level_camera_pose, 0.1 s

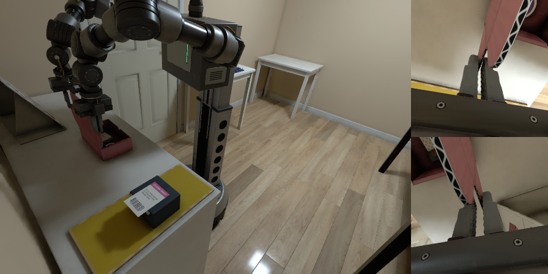R -549 435 833, -2 100 -2, -72 -3 -69, 11. L -360 434 652, -3 100 -3, 66 4 75, 6. Base. Camera 1407, 5 55 83, 100 -9 0
R363609458498600498428497431011 L410609413497600497566504575006 B500500500

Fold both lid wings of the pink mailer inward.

R364609459498600497415497447008 L411609415497600497549504587003
